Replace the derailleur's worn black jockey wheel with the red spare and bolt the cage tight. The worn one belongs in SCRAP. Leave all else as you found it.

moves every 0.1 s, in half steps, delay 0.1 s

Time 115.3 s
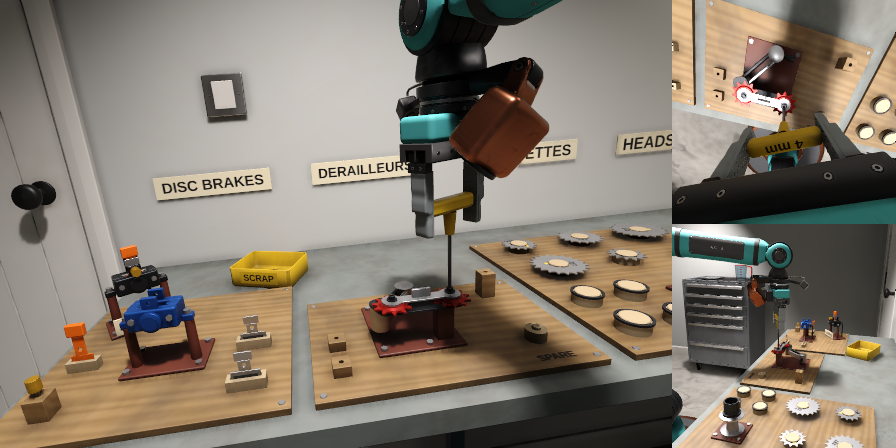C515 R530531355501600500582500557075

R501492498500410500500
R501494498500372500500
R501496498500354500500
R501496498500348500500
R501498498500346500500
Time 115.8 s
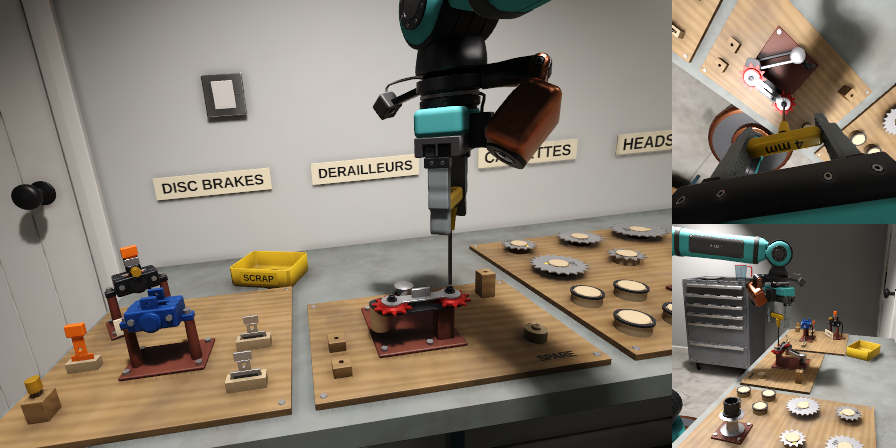C515 R530530355500600500541500591075

R501498498500344500500
R501498498500344500500
R499498497502344501500
R499498497502344501500
R501498498502344501500
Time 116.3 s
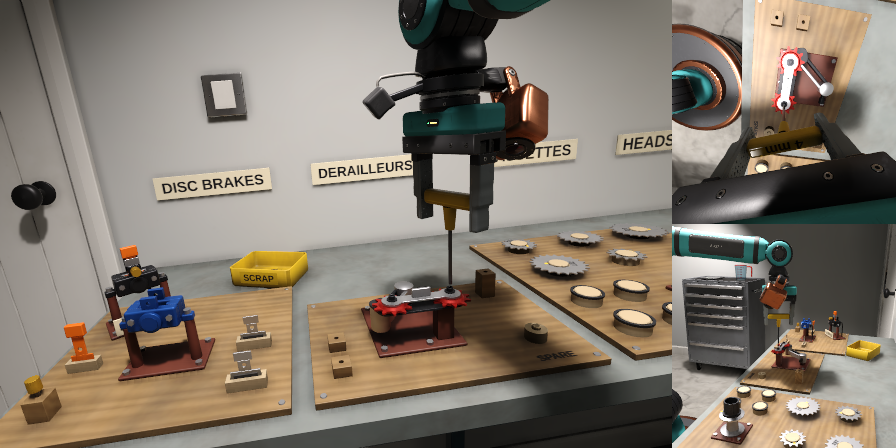C515 R530530355501600500444500583075

R501498498500344500500
R501498498500344500500
R501496496500344500500
R501496496500344500500
R501496496500344500500
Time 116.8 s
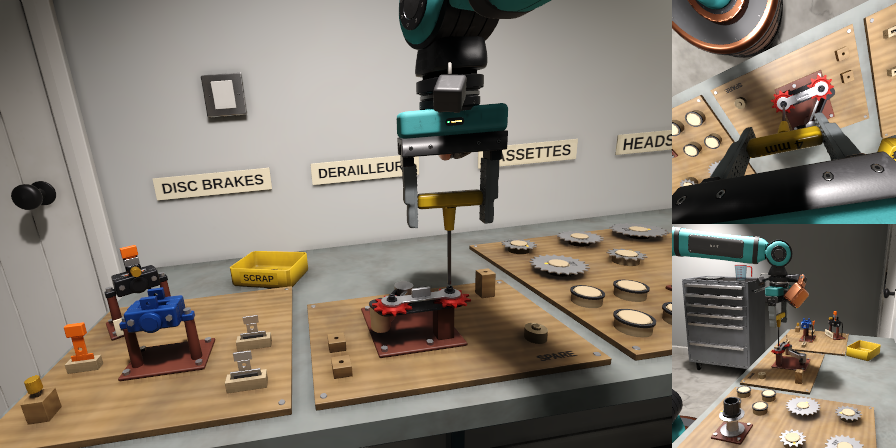C515 R530530355500600500400500495075

R501498498500344500500
R501498498499344502500
R503498499499344502500
R503498499499344502500
R503498499500344500500
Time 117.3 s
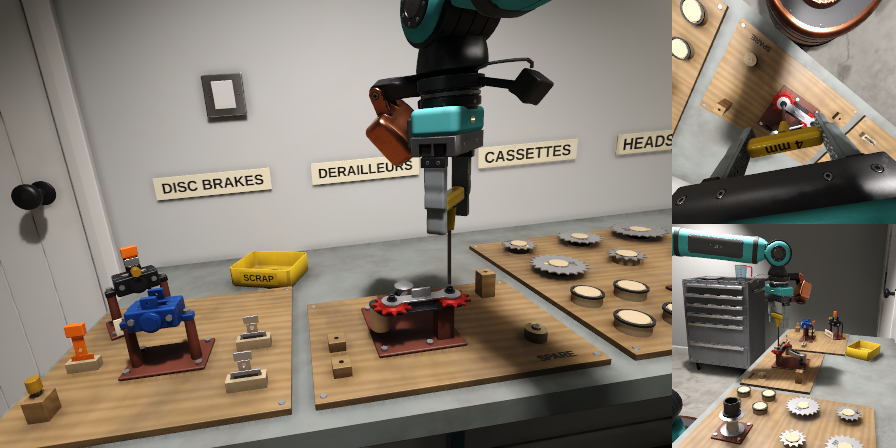C515 R530530355500600500452500412075

R501498498500342500500
R501498498500342500500
R501498498500342500500
R503498499500344500500
R502498501500352500500
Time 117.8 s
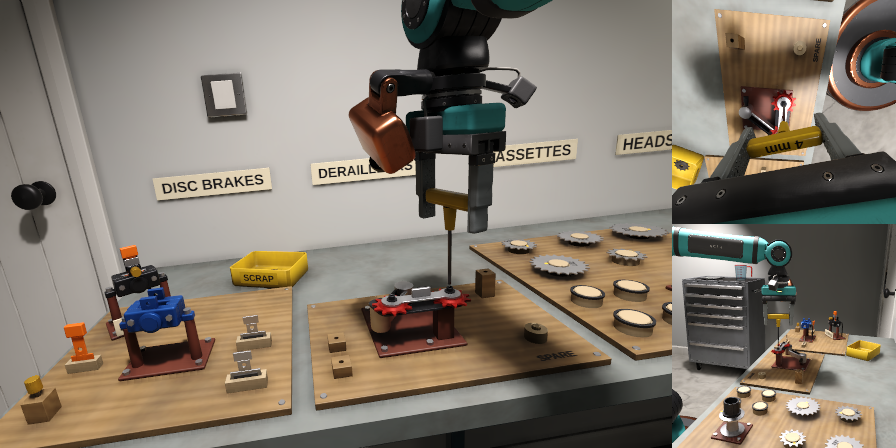C515 R530530355499600500551500414075

R500502500500390500500
R500506500500434500500
R501510498
R501512498500496500500
R501508498500542500500
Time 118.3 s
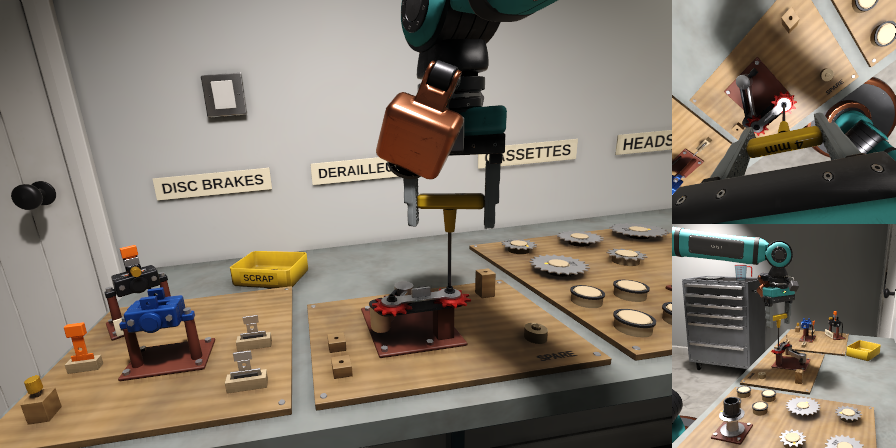C515 R530531355500600499594500465075

R501504498500588500500
R501502498500628500500
R501502496500646500500
R501502496500654500500
R501502496500656500500
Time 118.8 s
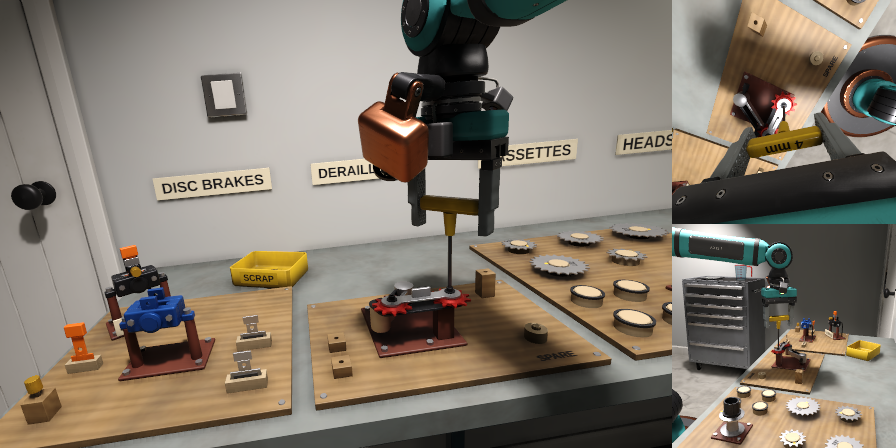C515 R530531355500600499556500417075

R501502498500658500500
R499502497500658500500
R499502497500658500500
R499502497500658500500
R501502498500658500500
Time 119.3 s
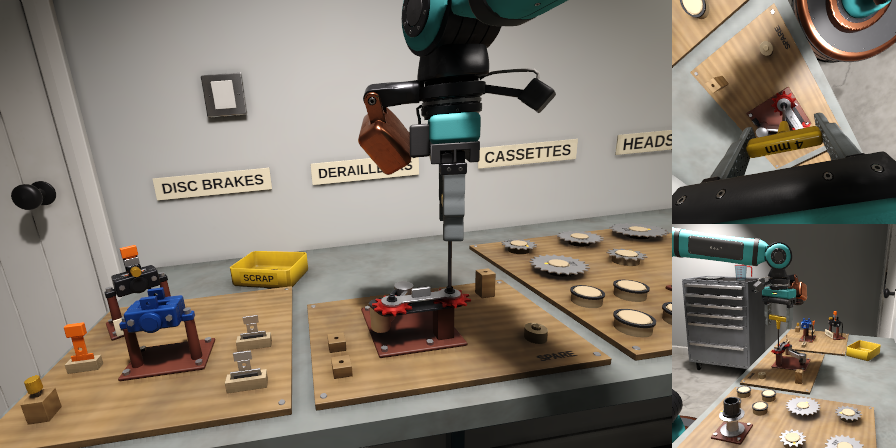C515 R530531355500600500468500405075

R501502498500658500500
R501502498500658500500
R499502497500660500500
R499502497501660498500
R499502497501658498500
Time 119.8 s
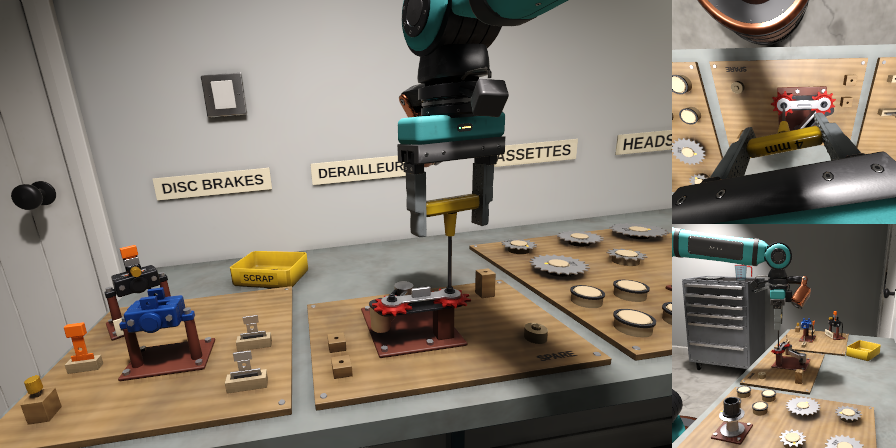C515 R530531355499600500403500478075

R500502500500658500500
R500502500500658500500
R500502500500658500500
R501502498500658500500
R501502498500658500500
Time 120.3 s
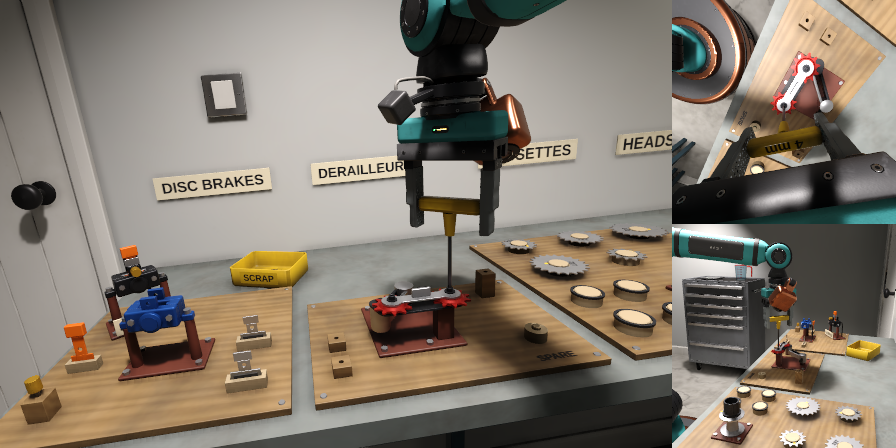C515 R530532355500600500438500579075

R501502498500658500500
R501502498500658500500
R501502498500658500500
R501502498500658500500
R501502498500652500500
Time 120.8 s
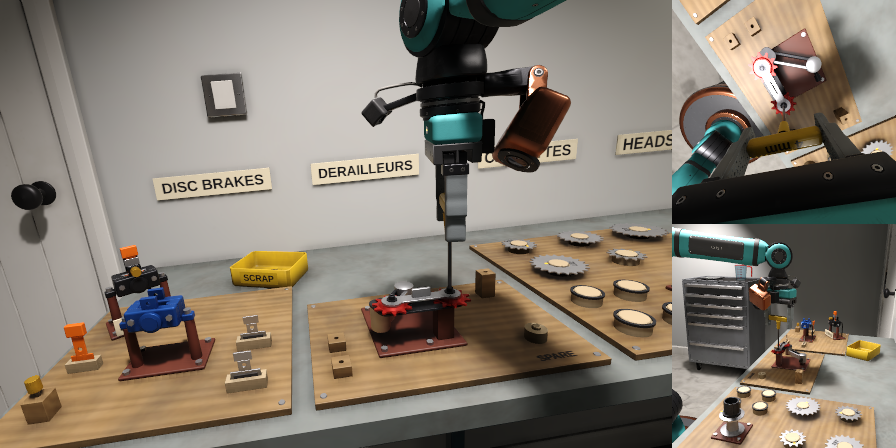C515 R530532355500600500535500594075

R501502498500614500500
hold
hold
hold
hold
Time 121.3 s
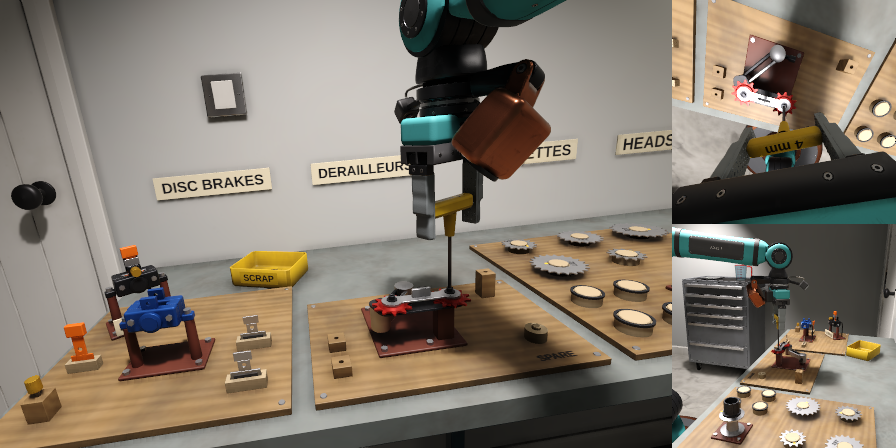C515 R530532355500600500581500559075

hold
R501496498
R501492498
R501488498
R501484498500494500500
R501488498500456500500
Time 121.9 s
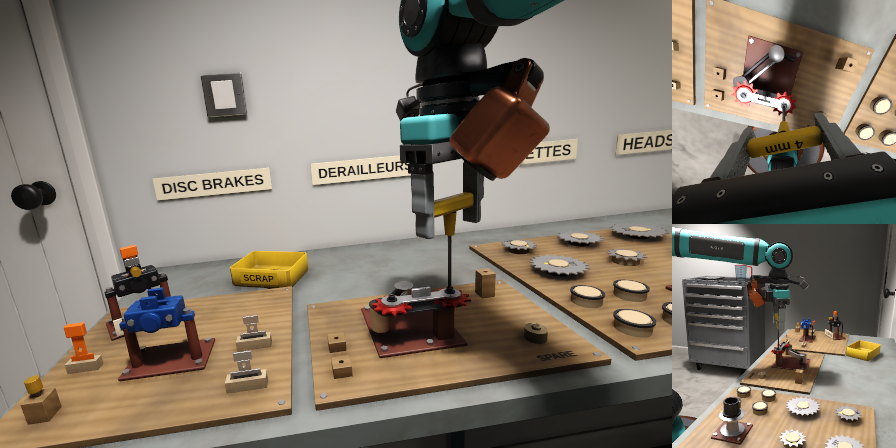C515 R530531355500600500582500558075

R501492498500410500500
R501496498500372500500
R501496498500354500500
R501496498500348500500
R501496498500346500500
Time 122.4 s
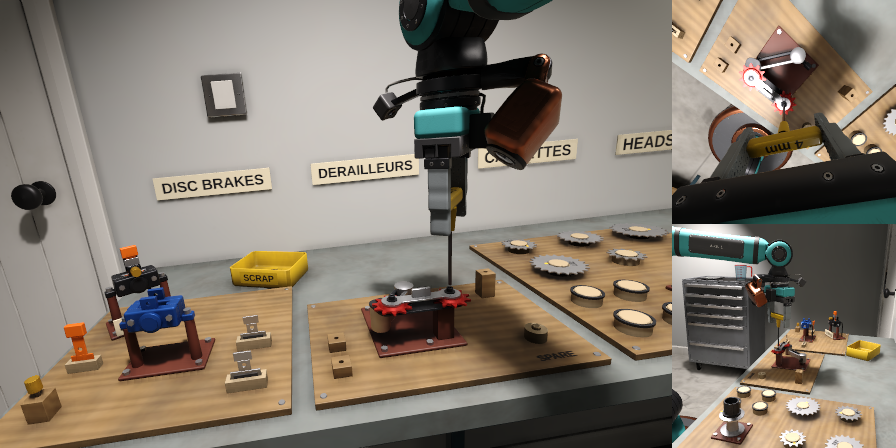C515 R530530355500600500531500595075

R501498498500344500500
R501498498500344500500
R501498498502344501500
R499498497502344501500
R501498498502344501500
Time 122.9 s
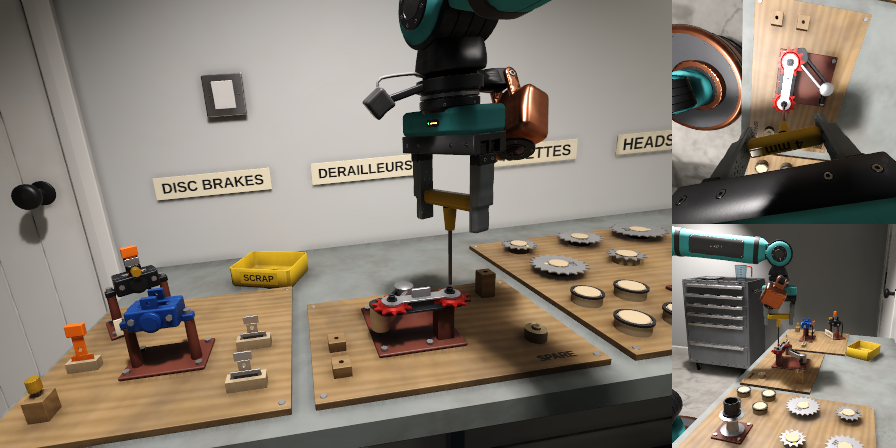C515 R530530355501600500444500583075

R501498498500344500500
R501498498500344500500
R501498498500344500500
R501498496500344500500
R501498496500344500500
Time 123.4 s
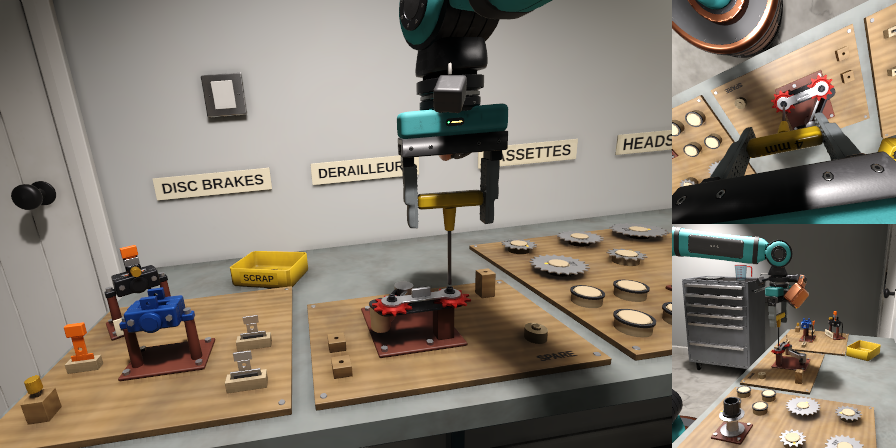C515 R530530355500600500401500485075

R501496496500344500500
R501496498499344502500
R501496498499344502500
R503498499499344502500
R503498499500342500500
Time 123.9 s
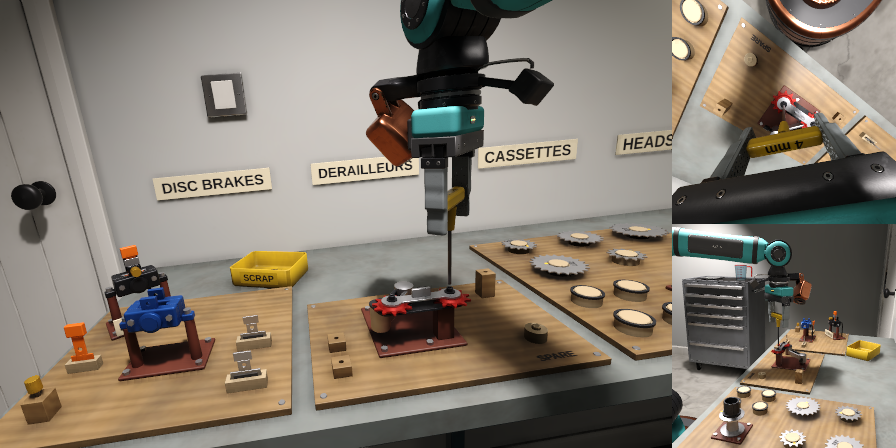C515 R530530355500600500452500412075

R503498499500342500500
R501498498500342500500
R501498498500344500500
R500498500500344500500
R500498500500352500500
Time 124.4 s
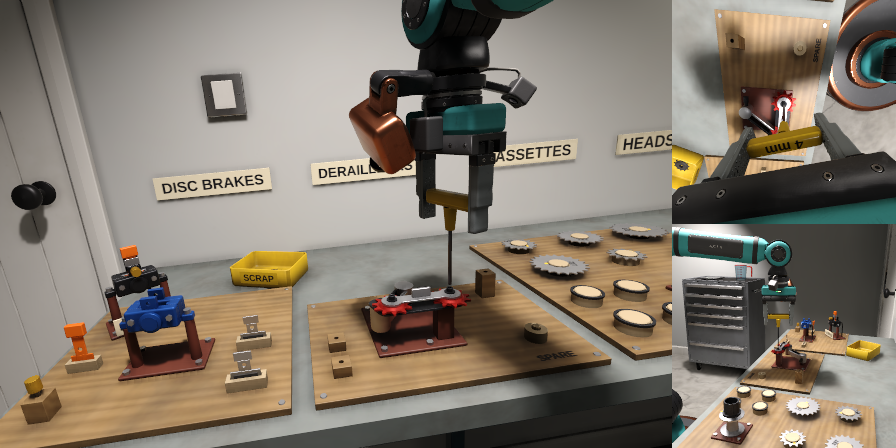C515 R530530355499600500551500414075

R500502500500390500500
R501508498500434500500
R501512498
R501512498500496500500
R501508498500542500500
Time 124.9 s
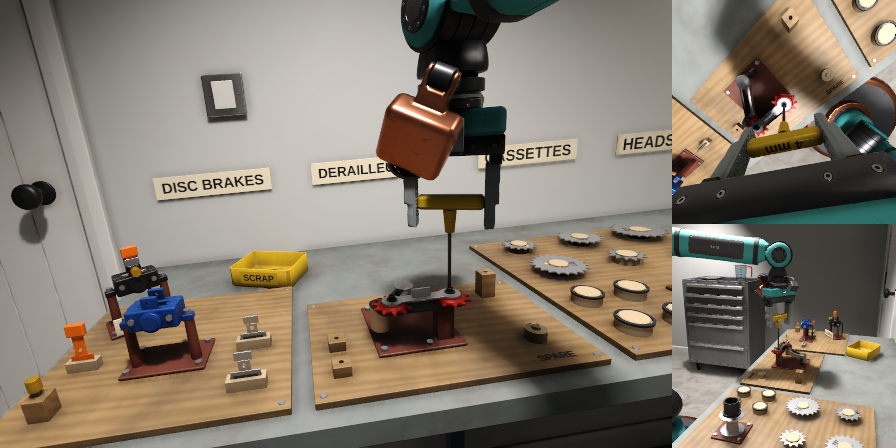C515 R530531355500600500594500465075

R501504498500588500500
R501502498500628500500
R501502498500646500500
R501502498500654500500
R501502498500656500500
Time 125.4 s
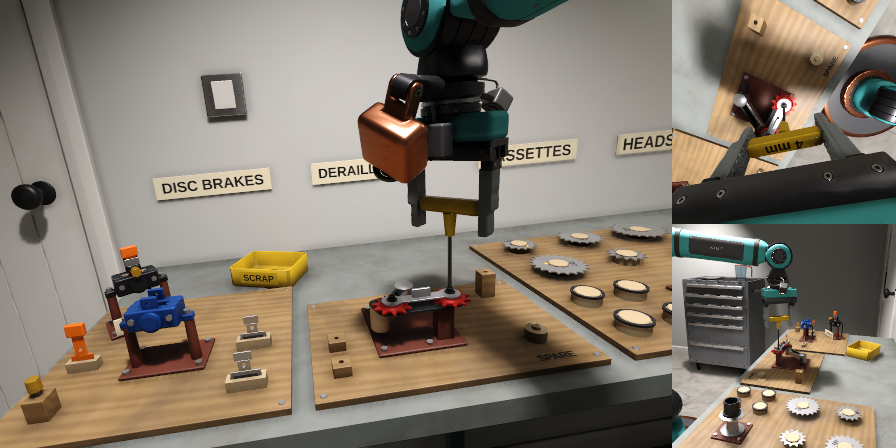C515 R530532355500600499556500417075

R501502498500658500500
R501502496500658500500
R501502496502658501500
R499502496502658501500
R499502497500658500500
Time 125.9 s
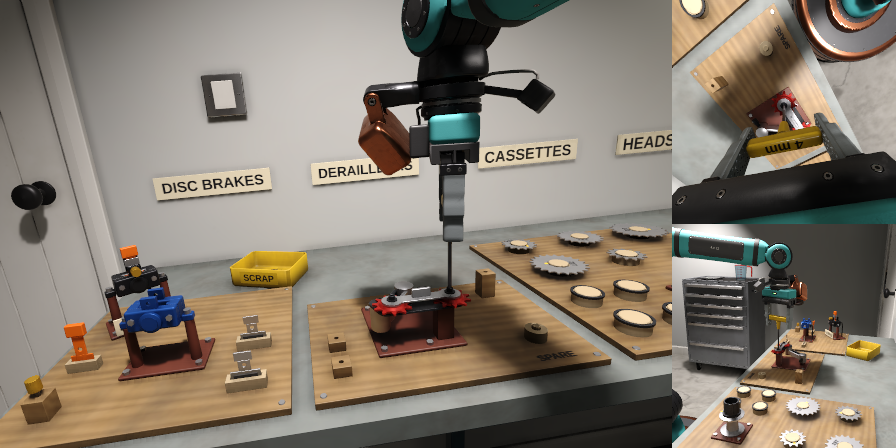C515 R530532355499600500459500409075

R499502497500658500500
R498502499500658500500
R501502498500658500500
R501502498500658500500
R501502498500658500500
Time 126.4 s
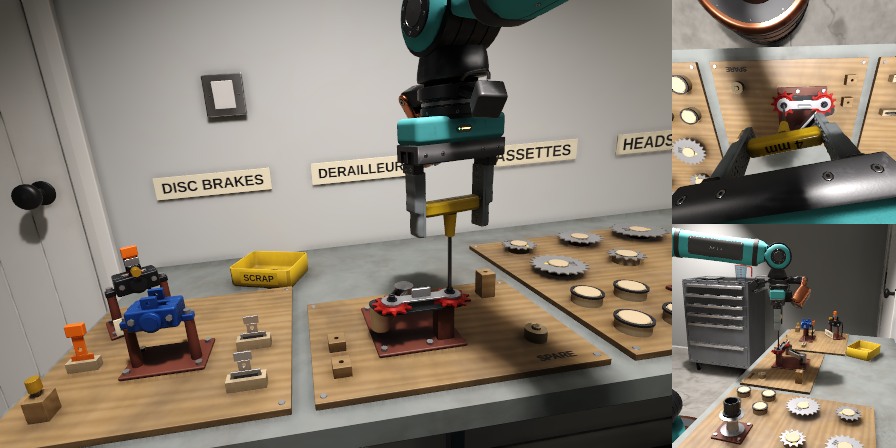C515 R530532355500600500402500478075

R501502498500658500500
R500502500500658500500
R500502500500658500500
R500502500500658500500
R500502500501658498500
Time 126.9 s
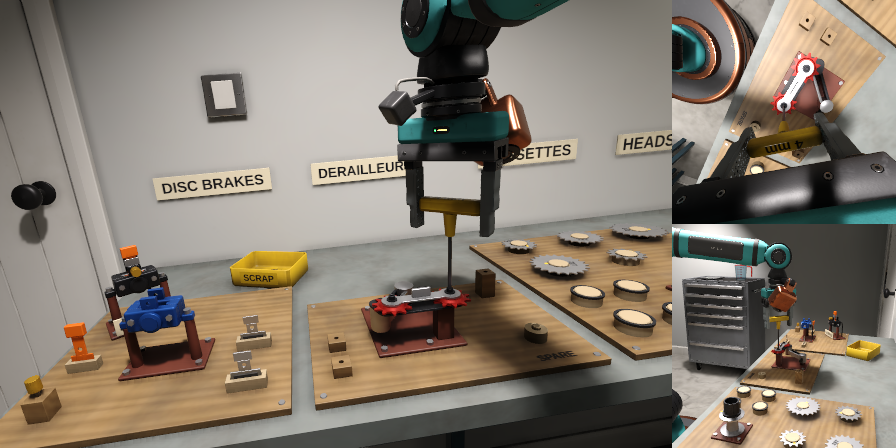C515 R530532355500600500430500572075

R501502498501658498500
R501502498500658500500
R501502498500660500500
R501502498500660500500
R501502498500652500500
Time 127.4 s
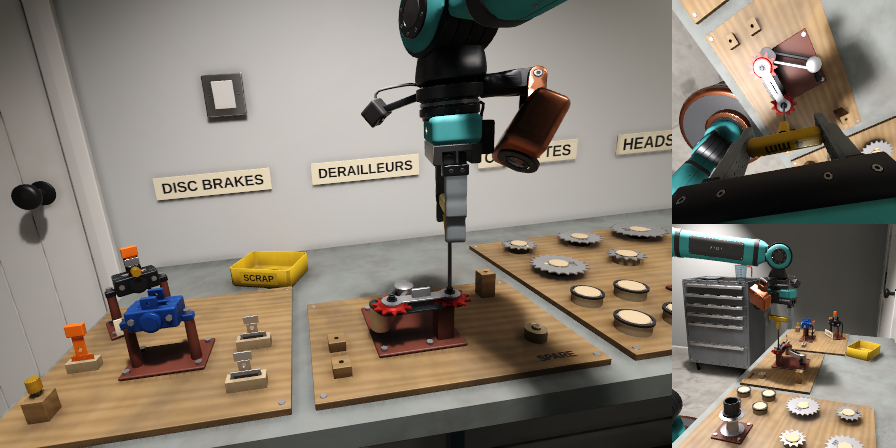C515 R530532355500600500535500594075

R501502498500612500500
R501502498500568500500
hold
hold
hold
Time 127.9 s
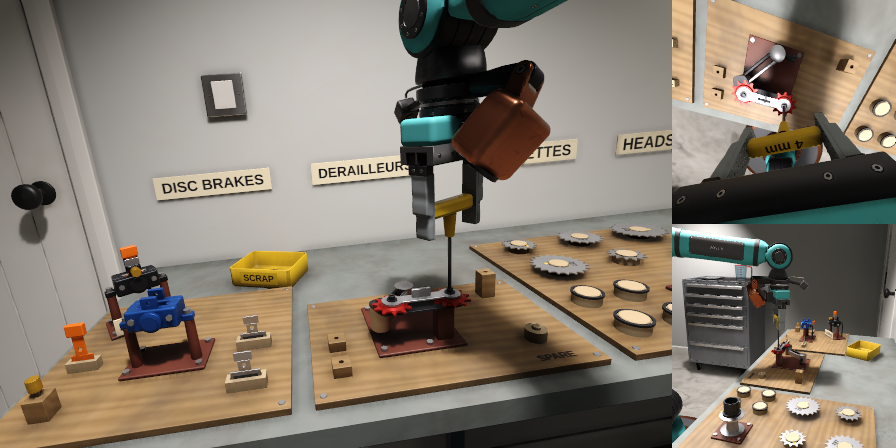C515 R530532355501600500582500558075

hold
R501496498
R501492498
R501488498
R501484498500492500500
R501484498500454500500
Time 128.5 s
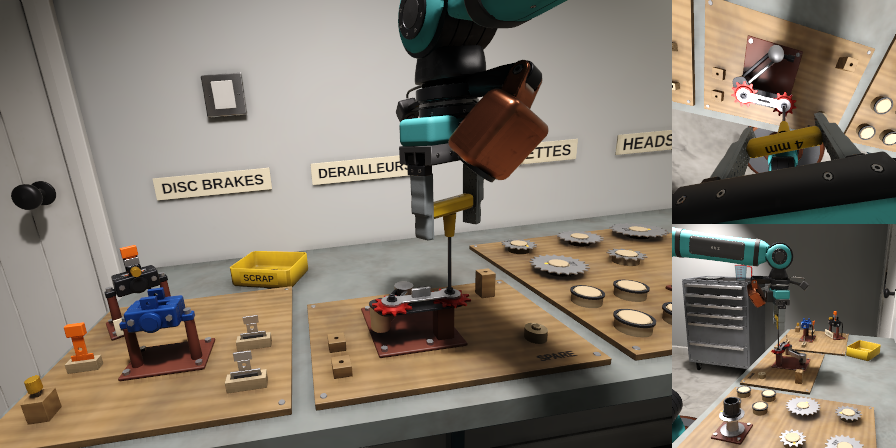C515 R530531355501600499582500557075

R501490498500410500500
R501496498500372500500
R501498498500354500500
R501498498500348500500
R501498498500346500500
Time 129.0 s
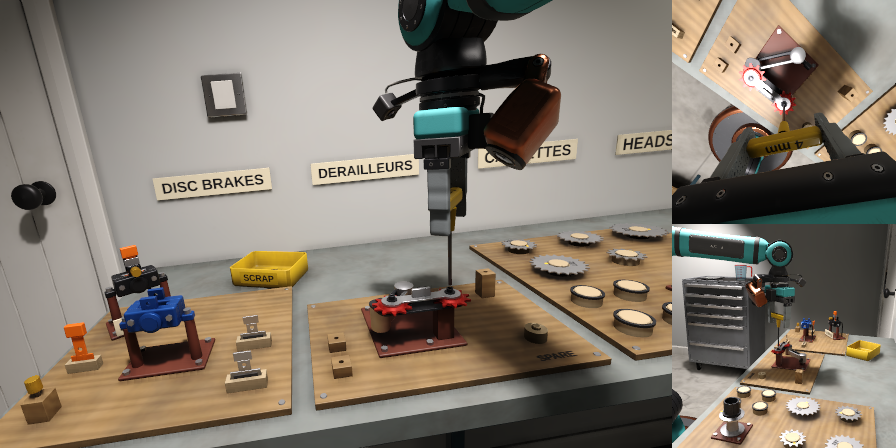C515 R530530355501600500532500595075

R501496498500344500500
R501496498500344500500
R501498498502344501500
R501498498502344501500
R501498498502344501500
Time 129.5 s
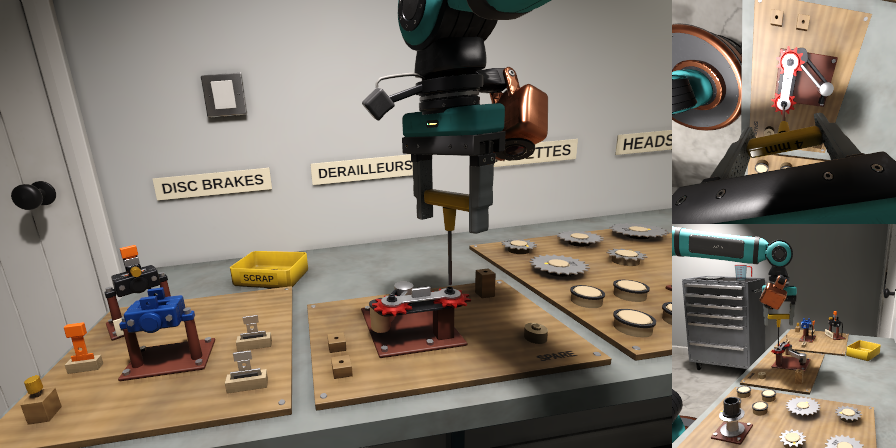C515 R530530355501600500436500577075

R501498498500344500500
R501498496500344500500
R501498496500344500500
R501498496500344500500
R501496498500344500500
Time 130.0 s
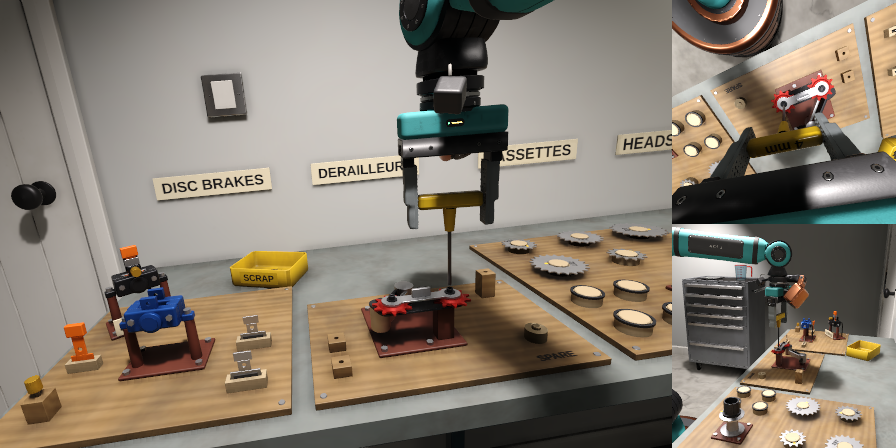C515 R530530355500600501401500485075

R501498498500344500500
R501498498499342502500
R501498498499342502500
R503498499499344502500
R503498499500344500500
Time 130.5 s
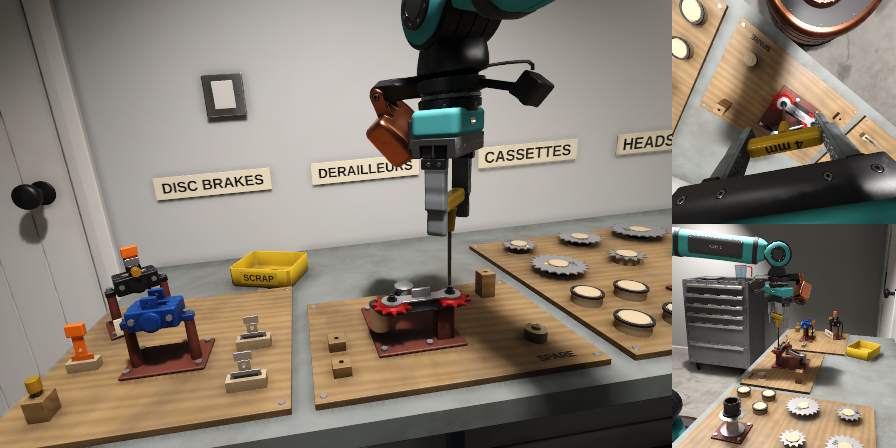C515 R530530355499600500452500412075

R503498499500344500500
R501498498500344500500
R501496498500344500500
R500496500500344500500
R500498500500350500500
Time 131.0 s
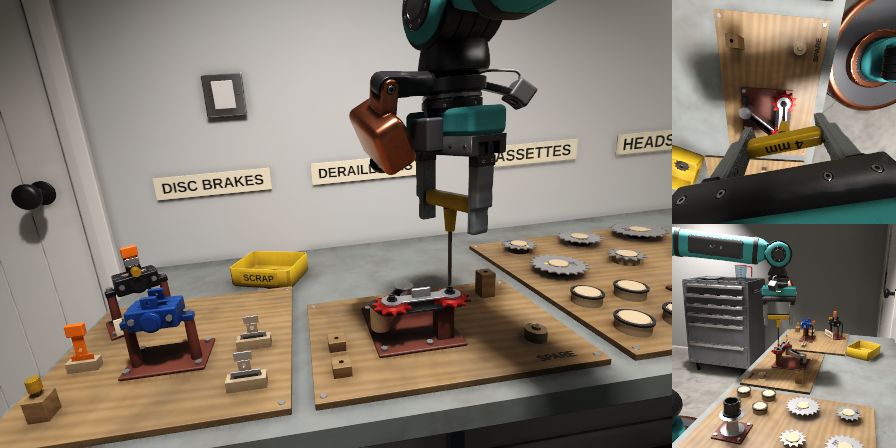C515 R530530355499600500550500414075

R500502500500388500500
R501508498
R501512498
R501512498500496500500
R501508498500540500500
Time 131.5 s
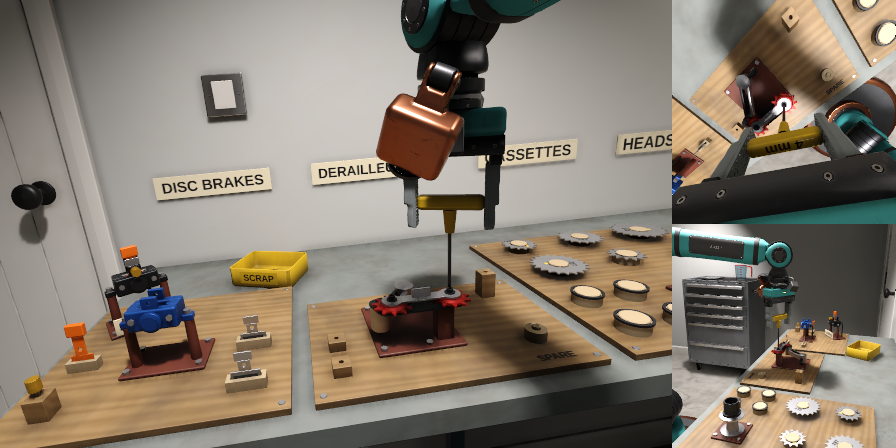C515 R530531355500600499594500465075

R501504498500586500500
R501502498500622500500
R501502498500642500500
R501502498500650500500
R501502496500652500500
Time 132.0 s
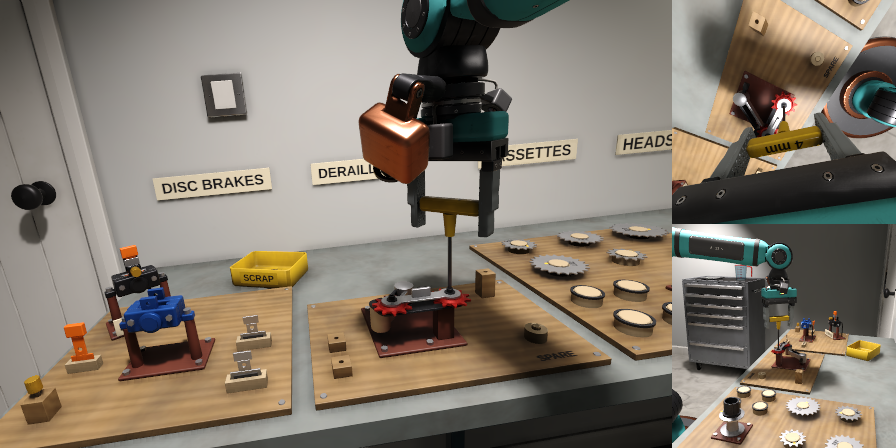C515 R530532355500600499566500425075

R501502496500652500500
R501502496500652500500
R501502498500654500500
R499502497500654500500
R499502497500654500500
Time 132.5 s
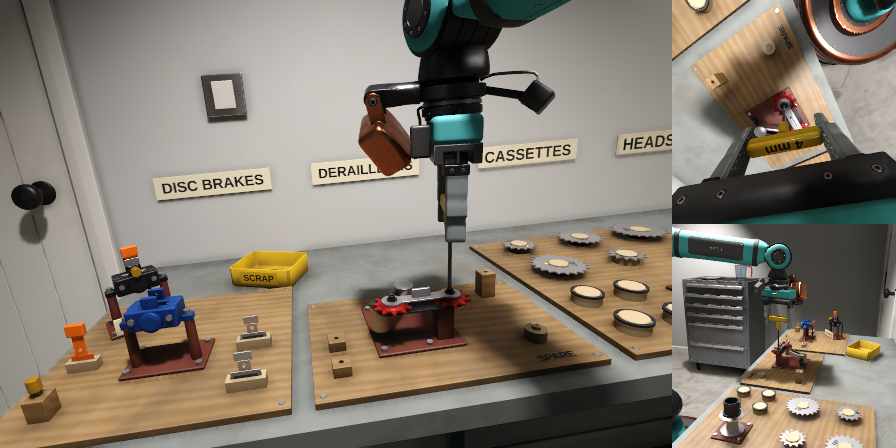C515 R530532355499600500464500407075

R499502497500654500500
R499502497500652500500
R499502497500652500500
R499502497500652500500
R501502498500654500500
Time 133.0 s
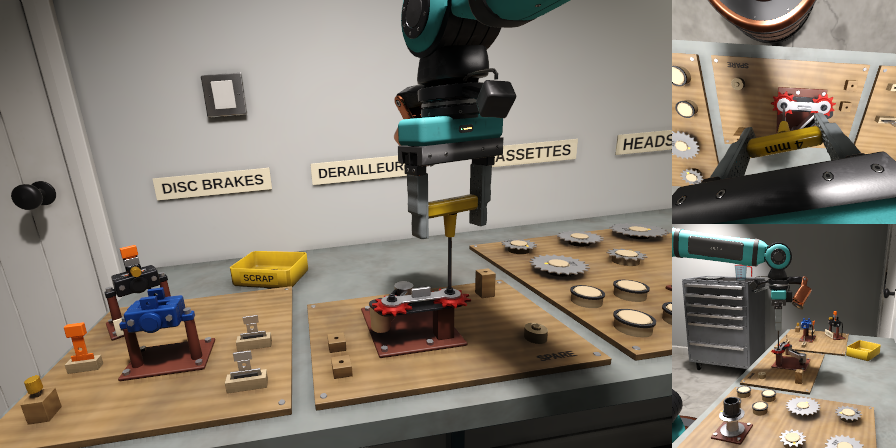C515 R530532355500600500405500470075

R501502498500654500500
R501502498500654500500
R501502498500654500500
R500502500500654500500
R500502500500654500500
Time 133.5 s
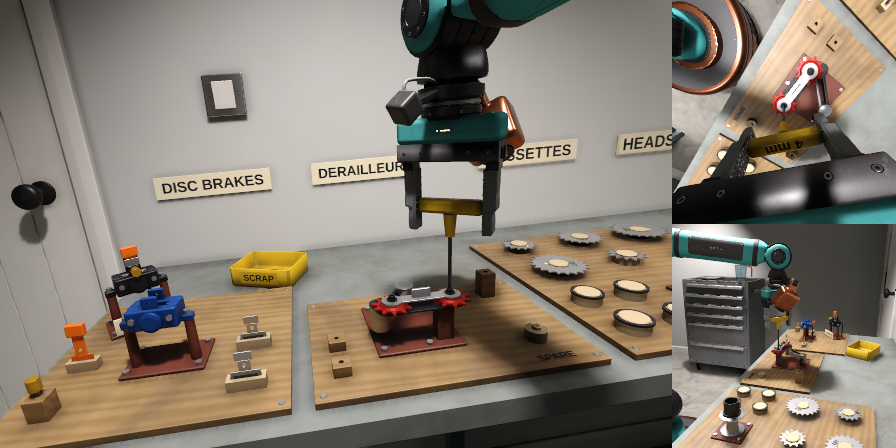C515 R530532355500600500429500571075

R500502500500652500500
R501502498500652500500
R501502498500654500500
R501502498500656500500
R501502498500650500500
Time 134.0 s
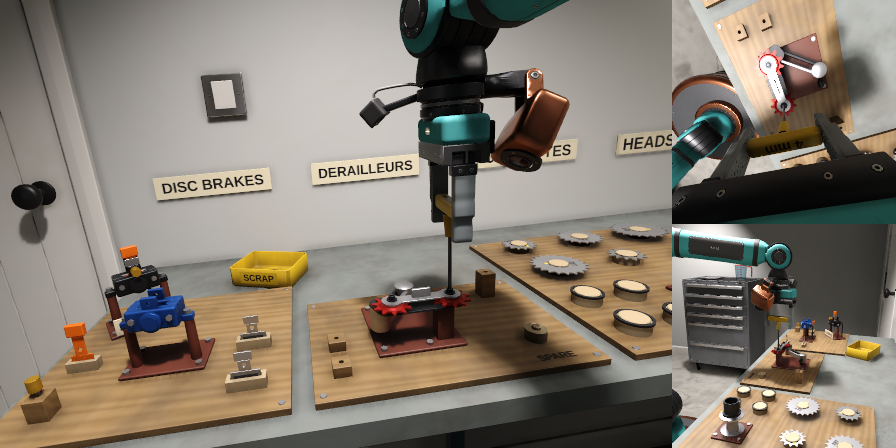C515 R530532355500600500519500598075

R501502498498612499500
R501502498500570500500
hold
hold
hold
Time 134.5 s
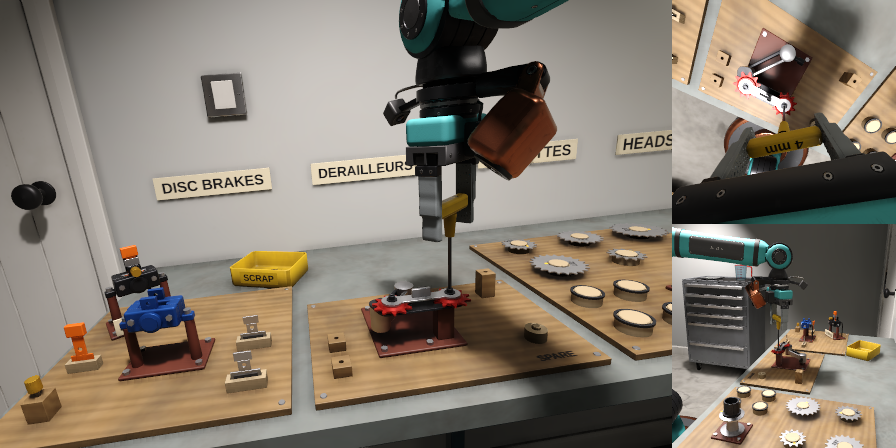C515 R530532355500600500568500573075

hold
R501498498500498500500
R501494498500492500500
R501488498500490500500
R501480498500490500500
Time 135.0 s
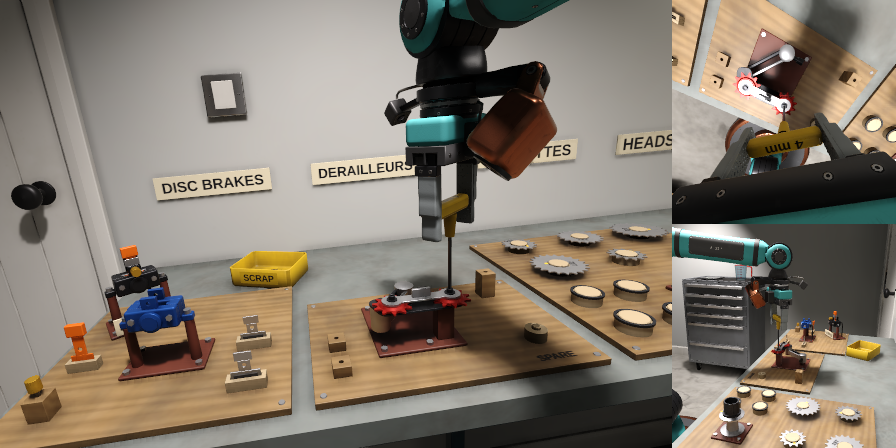C515 R530532355500600500567500574075

R499478497500476500500
R494474498500452500500
R491474497500414500500
R486484497500384500500
R484486498500362500500
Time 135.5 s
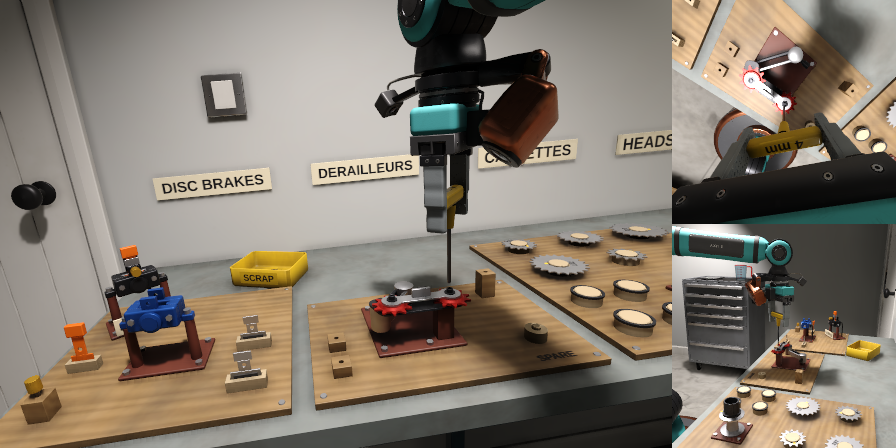C515 R530529355501600500550500587075

R482488496500350500500
R482490496500346500500
R481494495499344502500
R481496495499344502500
R481496495499344502500
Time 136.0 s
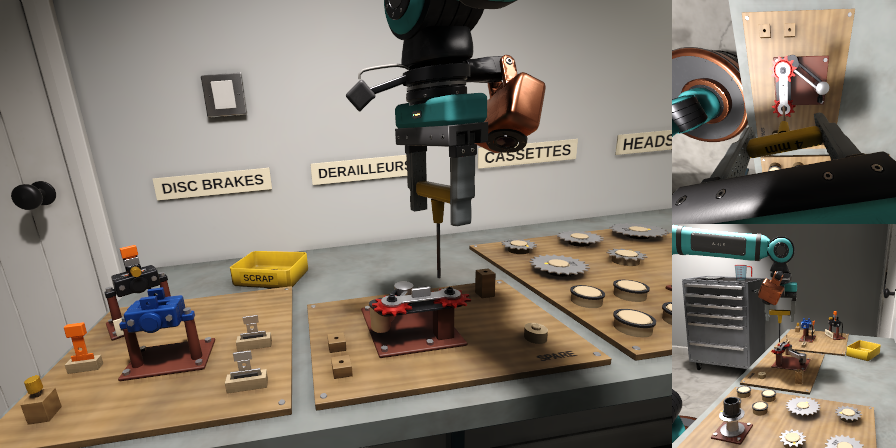C515 R526527355501600500459501591075

R482496496500342500500
R482496496500342500500
R482498496499342502500
R482498496499344502500
R482498496499344502500
